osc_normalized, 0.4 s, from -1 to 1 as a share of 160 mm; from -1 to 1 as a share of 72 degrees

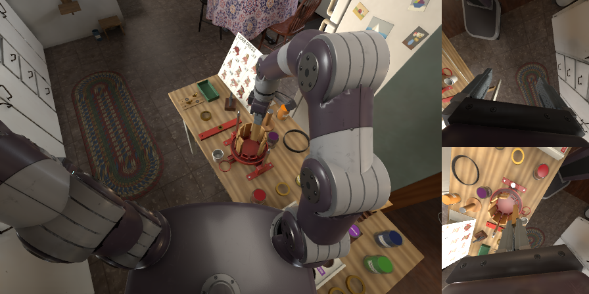R 453 -139 391, 0 -2 -100, -90 43 -1, 7. L 211 437 371, 0 0 -100, 1 100 0, 94. Base. Camera 8 2 964, 50 0 -87, -1 -100 0

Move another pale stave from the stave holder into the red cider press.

[0.031, 0.084, -0.467, 0.006, -0.004, 0.015, 1.00, 0.002, -0.001, 0.000, 0.000, 0.000, 0.000, -1.00, 0.000, 0.000, 0.000]
